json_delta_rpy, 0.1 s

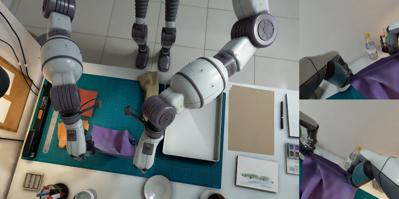R 894 -152 153, 15 18 -97, 99 3 16, 0, tips 23 48 154, 30 66 156, 6 60 154. L 904 47 166, 15 -9 -98, -99 0 -15, 0, tips 21 -49 154, 31 -64 155, 6 -62 155. Base. Camera 924 79 1038, -29 -3 -96, -14 99 1

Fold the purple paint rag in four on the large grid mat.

{"right": {"position": {"x": 4.2, "y": -0.1, "z": -3.8}, "rotation": {"roll": 0.0, "pitch": 0.6, "yaw": 0.1}}, "left": {"position": {"x": 4.5, "y": -0.2, "z": -3.9}, "rotation": {"roll": -0.1, "pitch": 0.6, "yaw": 0.0}}}
